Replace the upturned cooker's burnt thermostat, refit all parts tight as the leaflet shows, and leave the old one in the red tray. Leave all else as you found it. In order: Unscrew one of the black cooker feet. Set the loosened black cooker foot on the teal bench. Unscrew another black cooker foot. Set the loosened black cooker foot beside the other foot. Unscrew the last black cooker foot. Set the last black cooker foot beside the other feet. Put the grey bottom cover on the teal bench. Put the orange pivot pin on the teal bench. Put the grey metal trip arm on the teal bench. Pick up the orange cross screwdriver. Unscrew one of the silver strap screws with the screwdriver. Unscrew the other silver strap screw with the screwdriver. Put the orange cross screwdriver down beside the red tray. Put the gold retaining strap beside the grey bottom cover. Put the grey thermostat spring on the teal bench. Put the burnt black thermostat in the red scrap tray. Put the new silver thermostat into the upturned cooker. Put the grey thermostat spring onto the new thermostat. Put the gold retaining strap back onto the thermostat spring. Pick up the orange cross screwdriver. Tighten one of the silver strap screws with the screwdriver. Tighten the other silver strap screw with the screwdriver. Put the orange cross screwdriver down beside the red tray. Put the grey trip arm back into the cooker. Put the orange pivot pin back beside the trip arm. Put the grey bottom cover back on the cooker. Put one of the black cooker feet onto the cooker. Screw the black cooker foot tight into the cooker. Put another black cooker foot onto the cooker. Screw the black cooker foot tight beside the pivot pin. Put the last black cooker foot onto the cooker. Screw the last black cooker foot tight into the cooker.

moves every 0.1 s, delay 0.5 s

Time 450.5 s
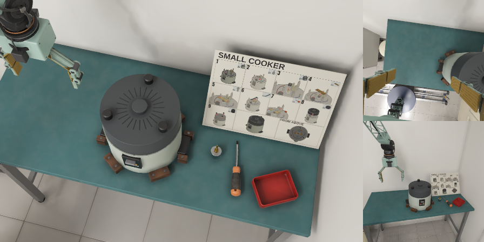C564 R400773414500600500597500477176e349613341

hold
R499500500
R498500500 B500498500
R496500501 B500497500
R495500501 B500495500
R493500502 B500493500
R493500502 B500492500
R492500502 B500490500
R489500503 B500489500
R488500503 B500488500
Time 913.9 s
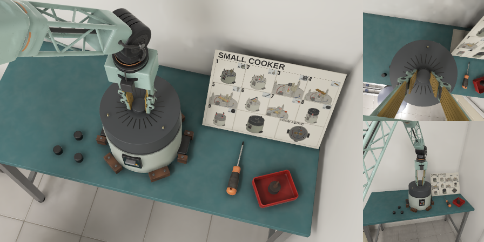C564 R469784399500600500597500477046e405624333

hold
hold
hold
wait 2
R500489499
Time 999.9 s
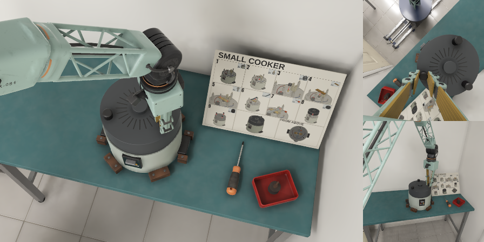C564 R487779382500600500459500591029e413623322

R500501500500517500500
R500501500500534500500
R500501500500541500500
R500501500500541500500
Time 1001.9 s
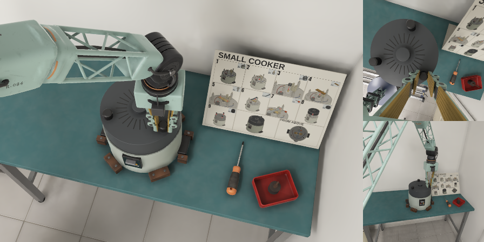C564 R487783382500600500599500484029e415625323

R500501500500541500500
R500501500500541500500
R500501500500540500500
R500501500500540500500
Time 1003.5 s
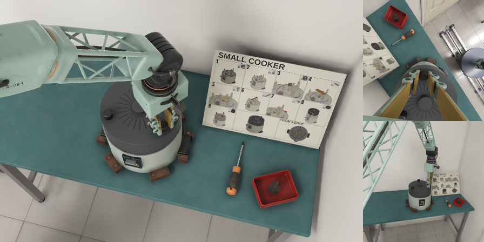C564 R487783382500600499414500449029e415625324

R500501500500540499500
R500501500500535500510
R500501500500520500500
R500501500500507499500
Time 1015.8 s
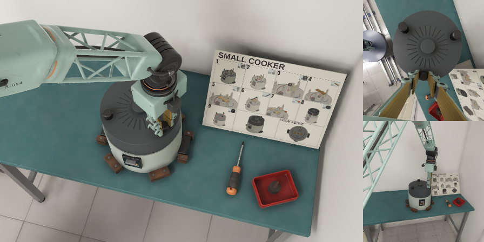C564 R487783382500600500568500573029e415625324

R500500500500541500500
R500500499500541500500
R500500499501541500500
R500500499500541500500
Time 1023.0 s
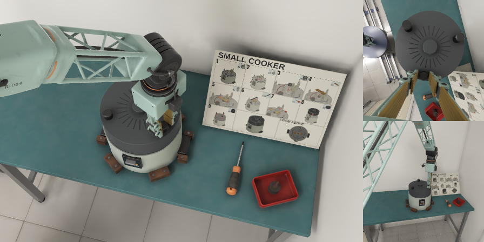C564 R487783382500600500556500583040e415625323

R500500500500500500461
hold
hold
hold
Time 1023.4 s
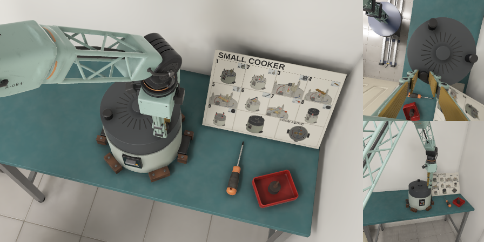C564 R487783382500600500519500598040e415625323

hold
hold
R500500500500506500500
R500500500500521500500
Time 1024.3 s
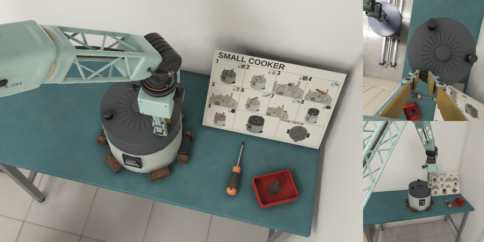C564 R487783382501600500522500598029e415625323

R500500500500541500500
R500500500500542500500
R500500500501541500500
R500500500501541500500
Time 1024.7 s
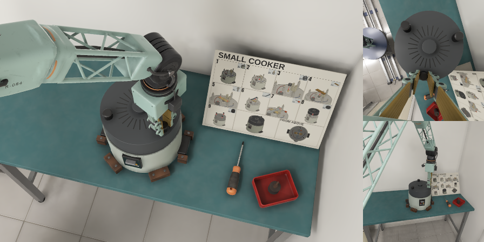C564 R487783382500600500570500571029e415625323

R500500500500541500500
R500500500500541500500
R500500500500542500500
R500500500500542500500
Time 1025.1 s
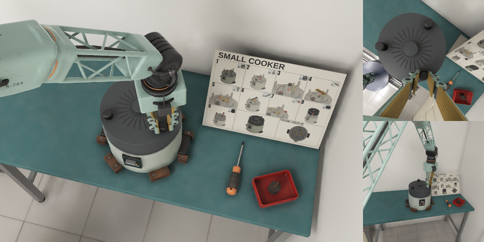C564 R487783382500600499599500517029e415625324

R500500500500541500500
R500500500500541500500
R500500500500541500500
R500500500500541500500
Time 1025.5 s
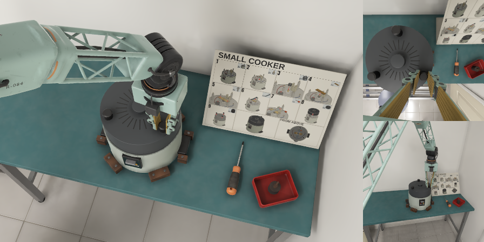C564 R487783382500600500590500457029e415625323

R500500500500541500500
R500500500500541500500
R500500500500541500500
R500500500500542500500
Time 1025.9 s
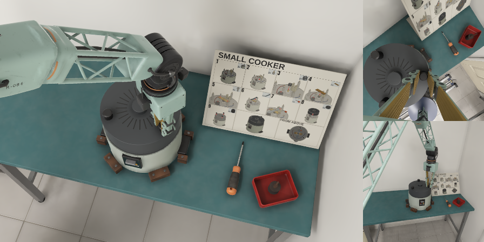C564 R487783382500600500548500412029e415625323

R500500500500542500500
R500500500500541500500
R500500500500541500500
R500500500500541500500
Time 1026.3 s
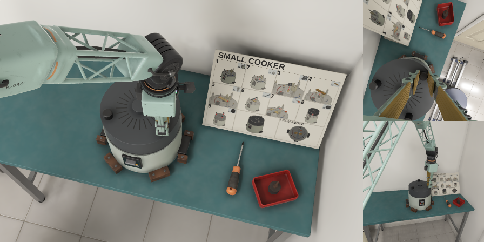C564 R487783382500600500489500401029e415625323

R500500500500541500500
R500500500500541500500
R500500501500540500500
R500500501500536499500
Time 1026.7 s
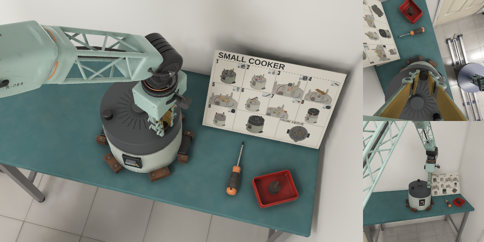C564 R487783381500600500433500426029e415625323

R500500500500531499500
R500500500500526500500
R500500500500522500500
R500500500500518500500
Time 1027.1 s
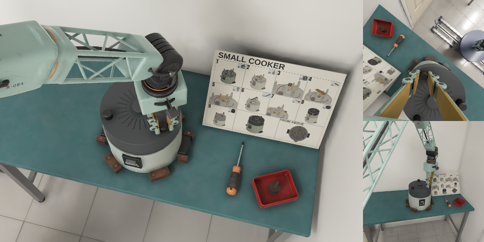C564 R487783381500600500403500478029e415625323

R500500500500514500500
R500499500500511500500
R500499500500508500500
hold
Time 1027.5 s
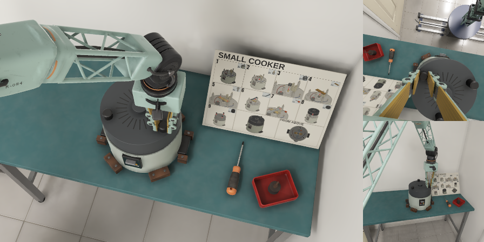C564 R487783382500600500403500523029e415625324

hold
hold
hold
hold
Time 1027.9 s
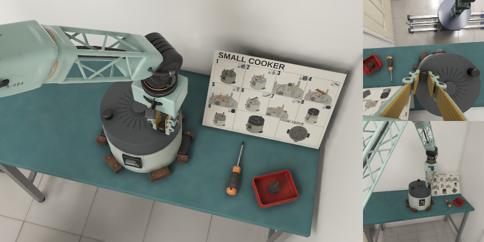C564 R487783382500600500410500543028e415625324

hold
hold
R500498499500501500515
hold
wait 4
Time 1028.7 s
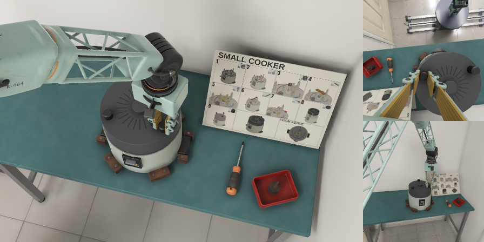C564 R487783382500600500411500546028e415625324

hold
hold
R500501501
hold
R500501500
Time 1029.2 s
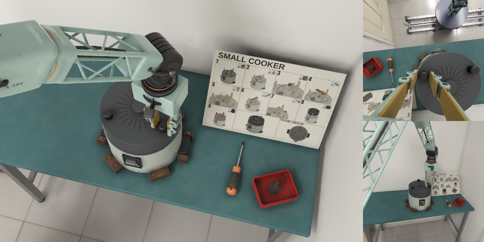C564 R487783381500600500411500546043e415625323

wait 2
R500485500
R500468500
R499457499
R499458496500500500540
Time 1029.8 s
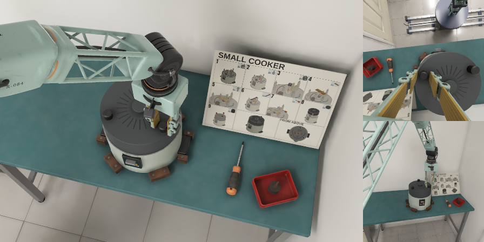C564 R487783382500600500411500546043e415625324

R497460486500500500540
R494464474500500500540
R491475462500500501540
R489486453499500501540
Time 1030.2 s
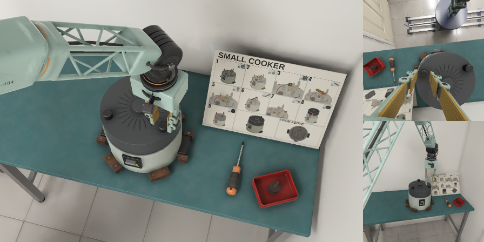C564 R487774381500600500411500546043e413622322

R489491448499500501527
R488493448
R488494448
R488494448
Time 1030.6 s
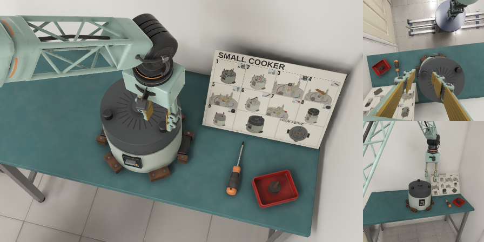C564 R485758374502600501411501546066e405613313

R488493448
R488493448
R490495454
R492496463
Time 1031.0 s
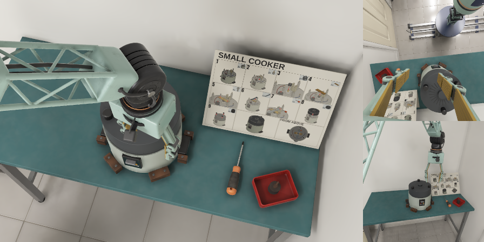C564 R480754352501600502411500546100e398604300

R496498480
R498500493
hold
hold
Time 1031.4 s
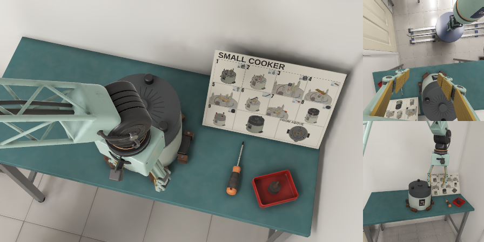C564 R475751330501600502411500546100e391597287

hold
hold
R500500500
hold
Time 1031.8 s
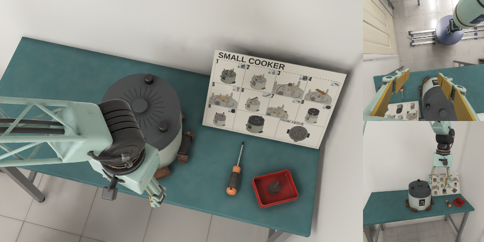C564 R473751323501600501411500546100e388594281

hold
hold
hold
hold
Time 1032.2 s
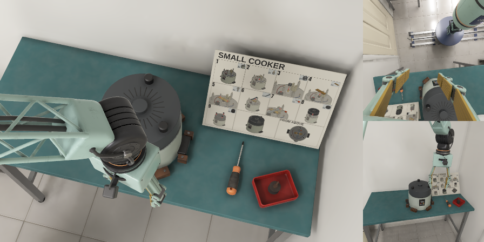C564 R473751323500600500411500546100e388595282

hold
hold
hold
hold
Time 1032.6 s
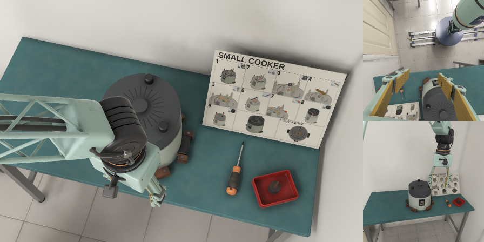C564 R473751323500600500411500546100e388595282

hold
hold
hold
hold
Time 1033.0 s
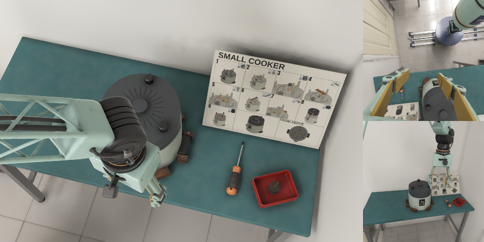C564 R473751323500600500411500546100e388595282

done
